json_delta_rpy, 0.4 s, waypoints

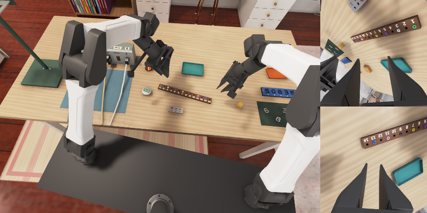R 454 -159 122, 14 28 -95, 39 87 31, 21. L 459 100 143, 4 -64 -77, 52 66 -53, 47. Camera 15 14 726, 44 10 -89, 22 -97 0

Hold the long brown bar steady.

{"right": {"position": {"x": 10.0, "y": 14.2, "z": -36.5}, "rotation": {"roll": -11.9, "pitch": -8.2, "yaw": 17.1}}, "left": {"position": {"x": 19.5, "y": -13.1, "z": -41.4}, "rotation": {"roll": 8.0, "pitch": -13.4, "yaw": -25.3}}}
